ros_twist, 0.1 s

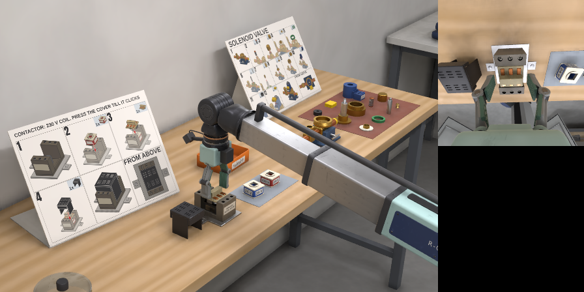R 572 -624 75, 0 0 -100, -73 -68 0, 63. Base. Camera 846 1037 1003, -15 -89 -43, -99 16 2

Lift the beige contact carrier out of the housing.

twist: {linear: {x: 0.000, y: 0.000, z: 0.000}, angular: {x: 0.00, y: 0.00, z: 0.00}}
gripper: {position: 0.063}
cmd_vel: {linear: {x: 0.000, y: 0.000}, angular: {z: 0.00}}
